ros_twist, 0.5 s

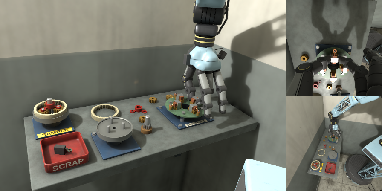R 567 349 60, -4 -4 -100, -69 -72 5, 15, tips 0 -20 174, 30 95 176, 0 18 177, -30 95 176. Camera -153 310 411, 85 26 -46, 33 -94 7

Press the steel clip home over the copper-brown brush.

twist: {linear: {x: 0.001, y: -0.001, z: 0.032}, angular: {x: 0.00, y: 0.00, z: 0.00}}
gripper: {position: 0.036}
thumb: {thumb_x: 0.000, thumb_y: -0.047, thumb_z: 0.009}
index: {index_x: 0.000, index_y: 0.036, index_z: -0.020}
middle: {middle_x: 0.000, middle_y: 0.061, middle_z: 0.015}
ring: {ring_x: 0.000, ring_y: 0.032, ring_z: -0.018}
